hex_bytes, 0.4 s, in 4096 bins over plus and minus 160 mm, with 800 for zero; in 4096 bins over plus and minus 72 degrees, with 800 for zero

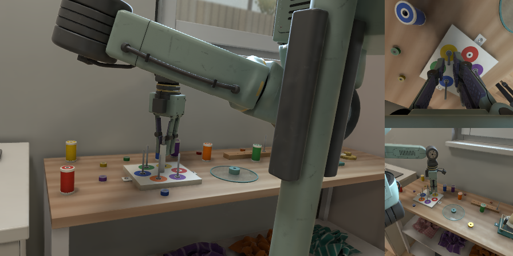R -59 211 809, 0 100 0, 89 0 -46, 17. Base. Camera 280, 2 18 98, 100 -9 0

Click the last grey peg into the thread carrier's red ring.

A0E8F455E801803807DBB800800800
